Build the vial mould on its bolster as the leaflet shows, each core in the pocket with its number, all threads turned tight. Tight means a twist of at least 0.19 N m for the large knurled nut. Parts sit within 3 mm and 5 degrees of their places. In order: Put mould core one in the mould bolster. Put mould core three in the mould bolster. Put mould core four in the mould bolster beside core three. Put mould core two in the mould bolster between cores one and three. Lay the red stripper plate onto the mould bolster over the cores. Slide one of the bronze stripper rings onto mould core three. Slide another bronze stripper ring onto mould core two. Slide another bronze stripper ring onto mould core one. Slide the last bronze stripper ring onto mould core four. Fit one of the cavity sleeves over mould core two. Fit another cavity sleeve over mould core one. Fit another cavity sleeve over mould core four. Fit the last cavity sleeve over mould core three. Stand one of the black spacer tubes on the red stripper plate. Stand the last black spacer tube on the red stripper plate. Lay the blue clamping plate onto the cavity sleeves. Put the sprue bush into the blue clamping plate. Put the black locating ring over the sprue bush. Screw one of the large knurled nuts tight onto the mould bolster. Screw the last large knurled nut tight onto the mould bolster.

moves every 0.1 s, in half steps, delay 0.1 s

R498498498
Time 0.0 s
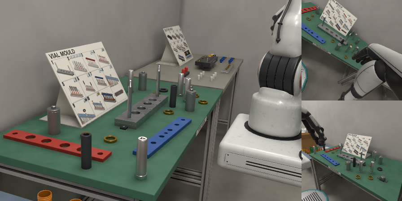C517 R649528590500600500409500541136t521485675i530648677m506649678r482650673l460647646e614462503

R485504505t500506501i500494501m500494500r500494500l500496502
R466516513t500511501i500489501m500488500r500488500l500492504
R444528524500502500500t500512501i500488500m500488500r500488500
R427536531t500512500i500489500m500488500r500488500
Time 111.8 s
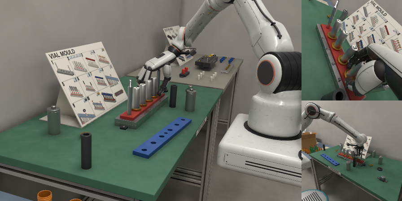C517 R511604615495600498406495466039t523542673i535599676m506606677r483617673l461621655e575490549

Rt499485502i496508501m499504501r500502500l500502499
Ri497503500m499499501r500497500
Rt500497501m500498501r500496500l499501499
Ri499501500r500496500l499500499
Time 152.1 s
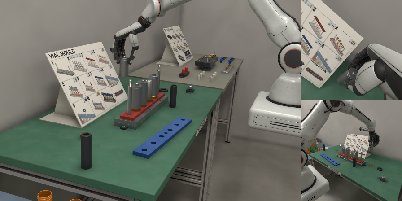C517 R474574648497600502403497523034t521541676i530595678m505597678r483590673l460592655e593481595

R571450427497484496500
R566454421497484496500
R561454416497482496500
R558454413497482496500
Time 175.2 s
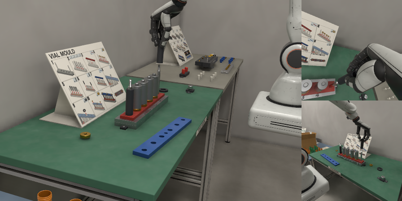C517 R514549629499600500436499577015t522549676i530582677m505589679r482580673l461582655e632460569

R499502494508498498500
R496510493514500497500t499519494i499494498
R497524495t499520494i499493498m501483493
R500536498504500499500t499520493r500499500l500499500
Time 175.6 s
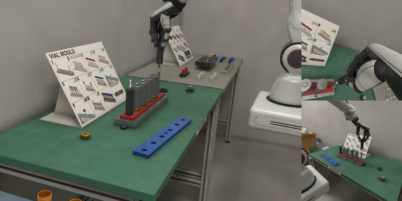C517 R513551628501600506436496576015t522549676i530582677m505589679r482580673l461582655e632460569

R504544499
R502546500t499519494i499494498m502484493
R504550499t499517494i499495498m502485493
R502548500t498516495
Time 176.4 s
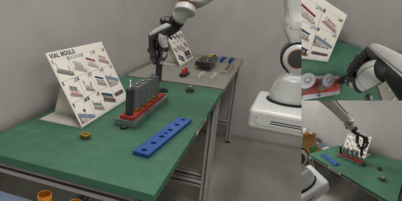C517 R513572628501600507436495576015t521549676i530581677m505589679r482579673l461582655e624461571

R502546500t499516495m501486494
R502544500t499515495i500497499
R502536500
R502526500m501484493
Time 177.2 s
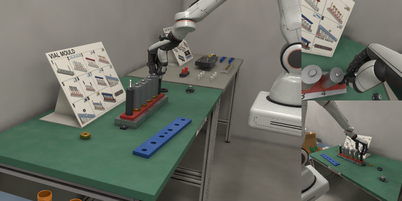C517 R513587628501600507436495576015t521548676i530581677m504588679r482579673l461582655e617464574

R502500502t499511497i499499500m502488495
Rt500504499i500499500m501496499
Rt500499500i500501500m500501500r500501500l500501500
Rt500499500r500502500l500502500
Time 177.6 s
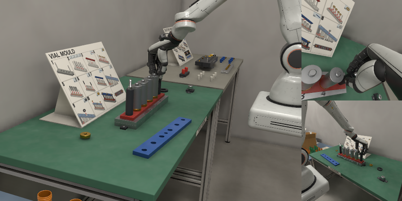C517 R513587628501600507436495576017t522547676i530582677m505590680r482579673l461582655e616464574

Rt500498500i500502500m500501500r500503500l500503500
Rt500498500i500503500m500502500r500503500l500503500
Rt500494500i500507500m500505499r500507500l500507500
Rt500489500i500515500m500509498r500516500l502512500
Rt500485500i499521500m501512499r500513500l499518500
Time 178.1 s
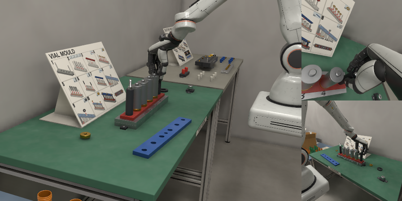C517 R513587628501600507436495576024t522544676i530586677m505593679r482584673l461587655e616464574

Rt500484500i499519500m501514499r500515500l501516500
Rt500487500i500512501m501511500r500515500l499517500
Rm500506500r500513500
hold
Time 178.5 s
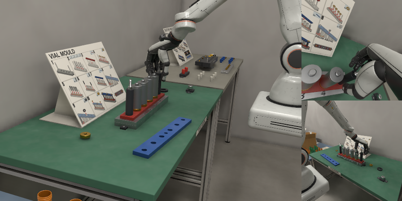C517 R513587628501600507436495576063t521525676i530610678m506609678r482605673l461609656e616464574

hold
hold
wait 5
R502494500
R502472498
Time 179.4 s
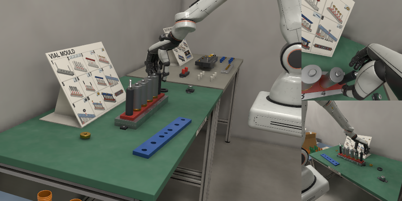C517 R513587628501600507436495576068t521522676i530611678m506611678r482612673l461614656e616464574

R502446498
R502420489
R504408477498498500500
R507428444498492498500
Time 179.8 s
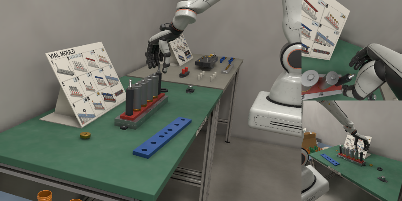C517 R513574626500600508436494576068t521522676i530611678m506611678r482612673l461614656e622462572

R509458413498488498500
R511492394498488498500
R510512388496488499500
R511526392496488499500
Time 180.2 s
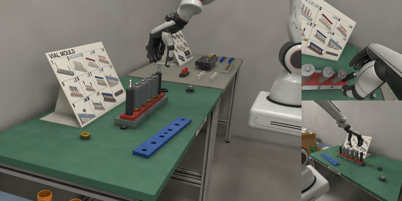C517 R514567607500600507430495571068t521522676i530611678m505611678r482612673l460615656e632460567

R510528390496486499500
R510530390496486499500
R511530392494488499500
R511536394494488499500
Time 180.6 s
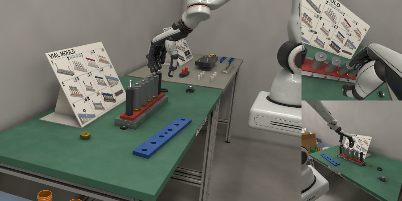C517 R516573584499600506424496564068t522522676i530611678m505611678r482612673l460615656e635459565

R512542398496486499500
R510552398496488499500
R509556404494488499500
R509560404494488499500
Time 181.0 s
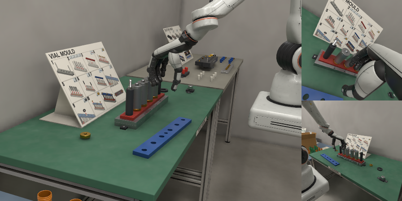C517 R518582561499600504418497557068t522522676i530611678m505611678r482612673l460615656e632460562

R510560406496488499500
R510558408496488499500
R511558410494490499500
R509554421496490501500
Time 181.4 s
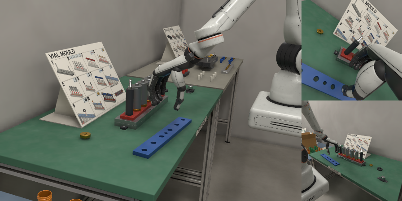C517 R520595540500600502414499550068t522522676i530611678m505611678r482612673l460615656e623462557

R508550437496492501500
R506542458496494501500
R502530479
R503516493
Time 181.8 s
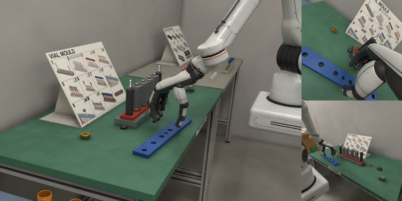C517 R521605528499600501411499546068t522522676i530611678m505611678r482612673l461615656e615465550

R502504500
hold
hold
hold
R502520502
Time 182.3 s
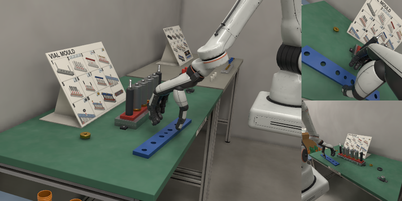C517 R521607527499600500411499546068t522522676i530611678m505611678r482612673l460615656e614466549

R500540502
R500544502
R500532502
R502516502
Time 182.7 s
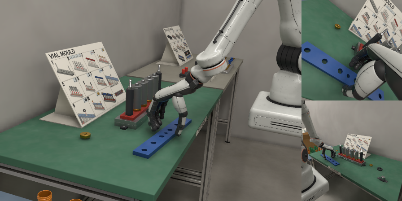C517 R520614528500600500411500546068t522522676i530611678m505611678r482612673l461615656e609468547

R502504502
hold
hold
Rt500507500i500494500m500494500r500494500l500496500
Rt500512500i500488500m500489500r500489500l500491500
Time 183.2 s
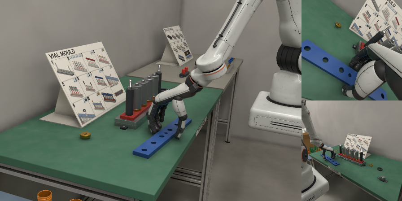C517 R520615528499600500411499546068t522522676i530611678m505611678r482612673l460615656e607469546

Rt500513500i500487500m500488500r500488500l500490500
Rt500510500i500494500m500495500r500495500l500490500
Rt500506499i499496499m500498499r500499500l501495500
Rt501521495i499489497m500495498r500497499
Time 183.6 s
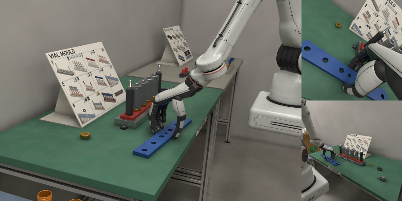C517 R520615528499600500411499546052t521529677i530602679m505602679r482601673l460603656e607469546

Rt503535490i499481495m501490496r500495499
Rt503539489i499479495m501489497
Rt503540488i499478494m501487496r500495499l500498500
Rl500497500
Rr501494499
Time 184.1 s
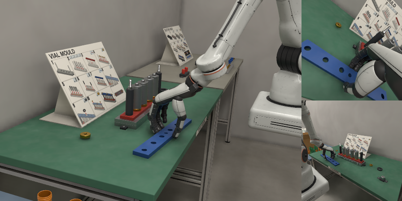C517 R520615528499600500411499545050t522531676i529602678m506602678r482602673l461600656e607469546

hold
hold
R502502502500500500500r500512500l501515500
Rr500513501
Rr500513501l500513499
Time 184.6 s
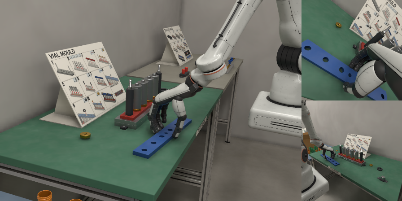C517 R520615528499600500411499545050t522531676i529602678m506602678r482608673l462608656e607469546

Ri500477494r500507500l499508499
Rr500501499
Rr500498499
hold
hold
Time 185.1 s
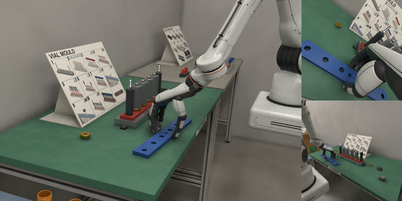C517 R520615528499600500411499546050t522531676i530602678m506602678r482615673l461618655e607469546

hold
R501480506
R498458513
R491434526500498500500
R486416544
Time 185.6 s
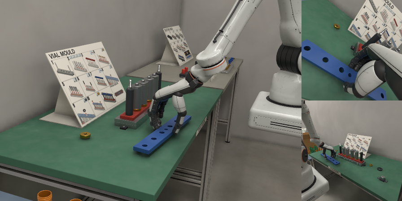C517 R520611529499600500411499545050t522532676i530602678m506603678r482615673l461618655e610467548

R482412555500496500500
R481414559500496500500
R482416561500496500500
R480414565
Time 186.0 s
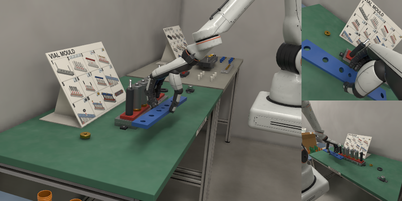C517 R516593541500600500410500543050t521532676i530602678m506603678r482615673l461618655e621462557

R480418565500498500500
R479422567502496500500
R478424572502496502500
R478428576502496502500
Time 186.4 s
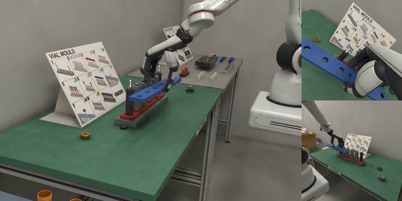C517 R511577556500600500409500541050t521532676i530602678m506603678r482615673l461618655e631460562

R477434578500496500500
R475440580500496500500
R475458587502496502500
R475478589502494502500
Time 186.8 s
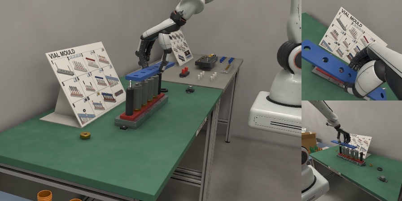C517 R506564573500600499407500538050t521532676i530602678m506603678r482615673l461618655e634460564

R477496580
R481504567502498502500
R491512545502498502500
R497512525
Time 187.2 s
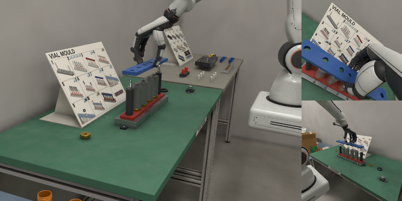C517 R501565589500600500406500535050t521532676i530602678m506603678r482615673l461618655e628460567

R500506510
hold
hold
hold
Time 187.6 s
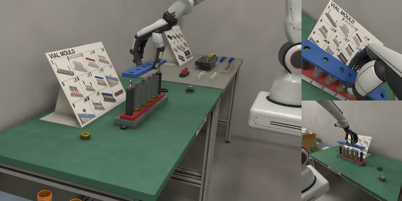C517 R500567591500600500406500535050t521532676i530602678m506603678r482615673l461618655e626461568

hold
hold
R504492501
hold
hold
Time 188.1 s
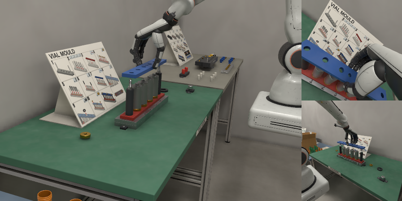C517 R500567591499600501406499535050t521532676i530602678m506603678r482615673l461618655e626461568

hold
R502502500
R502510500500502500500
R502518500
R502524500
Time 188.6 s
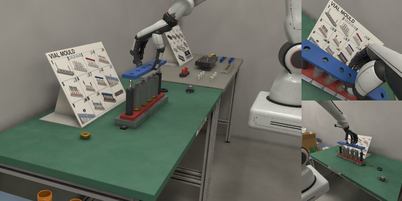C517 R500568591500600500406500535050t521532676i530602678m506603678r482615673l461618655e626461568

R502528500
R502528502502500502500
R504524501
R504520499
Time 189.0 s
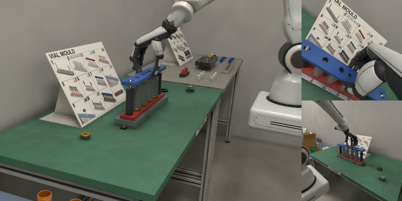C517 R500576591500600501406499535050t521532676i530602678m506603678r482615673l461618655e622462568

R502508500
hold
hold
R504498499t502530492i499483496m500490497
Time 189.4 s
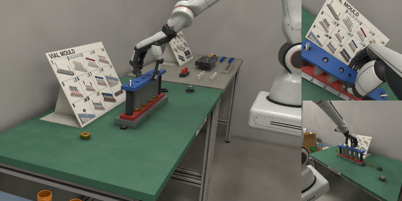C517 R500579591499600501407499535050t521532676i530602678m506603678r482615673l461618655e621462568

Rt501510498i500494499m500496499
R502498502t500499500i500501500m500501500r500501500
R502498502t500499500i500501500m500501500r500502500l500502500
Rt500499500i500502500m500502500r500503500l500503500
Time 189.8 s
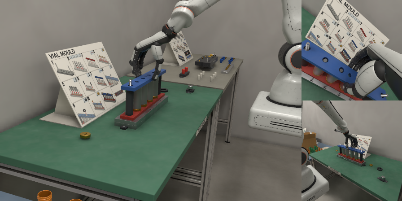C517 R500579591499600501406499535053t521529676i530604678m506604678r482615673l461619655e621462568

Rt500499500i500502500m500502500r500503500l500503500
Rt500494500i500505500m500505500r500505500l501502500
Rt500493500l500502500
Rt500496500m500502500r500501500
Ri499500500r500498500l500499500
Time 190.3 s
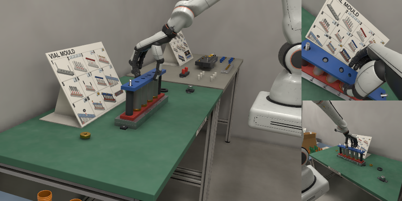C517 R500579591499600501407499535064t521524676i530609678m506609678r482621673l461623655e621462568

Rt500501500r500497500l500497500
Rr500496500l500496500
Rr500496500l500496500
Rr500495500l500496500
